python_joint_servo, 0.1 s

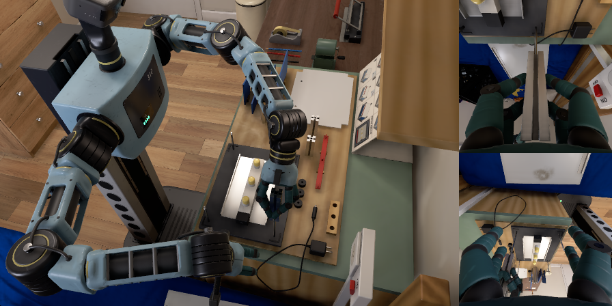R joints 124 76 -119 99 -64 88 15, 441 -347 1006, -3 32 -95, -100 -9 0, 100, tips 18 -58 131, 19 58 131, -19 58 131, -19 -58 131. L joints 105 -12 -110 49 -43 58 49, 515 -201 1006, -1 -52 -85, 100 -1 -1, 18, tips 18 17 130, 19 -17 131, -19 -7 130, -19 3 131. Torso joints 672. Base. Camera 588 -615 1793, -23 56 -79, 96 27 -9
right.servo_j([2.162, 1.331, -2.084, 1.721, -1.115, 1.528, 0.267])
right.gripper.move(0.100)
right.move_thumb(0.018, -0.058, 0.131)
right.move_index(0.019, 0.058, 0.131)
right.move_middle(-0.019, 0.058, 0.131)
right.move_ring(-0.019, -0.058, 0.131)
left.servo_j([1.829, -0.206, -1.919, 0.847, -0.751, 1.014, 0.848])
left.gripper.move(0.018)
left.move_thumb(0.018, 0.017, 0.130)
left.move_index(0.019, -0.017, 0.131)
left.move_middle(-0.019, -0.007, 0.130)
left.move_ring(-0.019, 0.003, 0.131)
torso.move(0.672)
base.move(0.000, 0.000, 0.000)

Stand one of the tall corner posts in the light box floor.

right.servo_j([2.165, 1.332, -2.082, 1.722, -1.115, 1.531, 0.269])
right.gripper.move(0.099)
right.move_thumb(0.019, -0.058, 0.131)
left.servo_j([1.775, -0.209, -1.969, 0.865, -0.743, 0.944, 0.821])
left.gripper.move(0.003)
left.move_thumb(0.019, 0.002, 0.124)
left.move_index(0.019, 0.008, 0.120)
left.move_middle(-0.019, 0.017, 0.117)
left.move_ring(-0.019, -0.021, 0.116)
torso.move(0.671)
